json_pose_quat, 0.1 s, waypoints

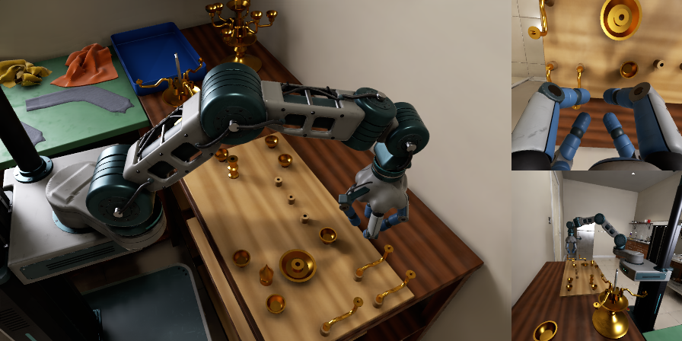R 625 -264 162, -1 1 -100, 56 83 0, 34, tips 0 -26 157, 26 0 157, 0 27 157, -26 0 158. Base. Camera 223 -656 853, 24 65 -72, 94 -35 -1
{"arm": {"position": [0.625, -0.264, 0.162], "rotation": [0.004, -0.296, -0.955, -0.003], "gripper": 0.034, "thumb": [0.000, -0.026, 0.157], "index": [0.026, 0.000, 0.157], "middle": [0.000, 0.027, 0.157], "ring": [-0.026, 0.000, 0.158]}, "base": [0.000, 0.000, 0.000]}

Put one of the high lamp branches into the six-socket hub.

{"arm": {"position": [0.650, -0.356, 0.149], "rotation": [0.001, -0.291, -0.957, 0.000], "index": [0.027, 0.000, 0.157], "middle": [0.000, 0.026, 0.157], "ring": [-0.027, 0.000, 0.158]}, "base": [0.000, 0.000, 0.001]}
